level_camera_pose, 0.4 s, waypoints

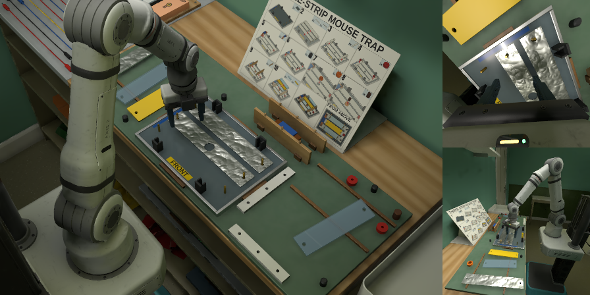R -101 1102 990, 0 100 0, 96 0 27, 68. Base. Camera 1181, -1 78 63, 100 1 0
R475775497500600500596500527068 B500500500

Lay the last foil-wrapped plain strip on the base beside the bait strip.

R448776524500600500598500480068
